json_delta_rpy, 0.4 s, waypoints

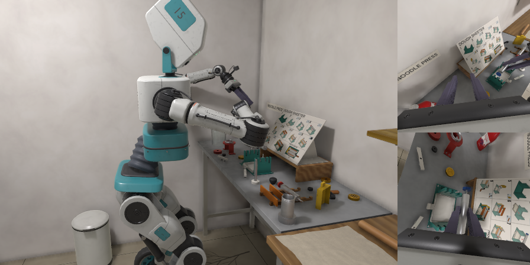R 500 48 133, 50 42 -76, 81 8 58, 23. L 533 314 293, 60 -37 -71, -52 -85 0, 40. Base. Camera 0 -1262 536, 15 96 -24, 99 -15 -1

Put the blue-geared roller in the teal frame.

{"right": {"position": {"x": -0.6, "y": 4.1, "z": -29.3}, "rotation": {"roll": 0.1, "pitch": -0.3, "yaw": 0.1}, "grip": 0.00}, "left": {"position": {"x": -0.4, "y": -1.0, "z": 0.0}}}
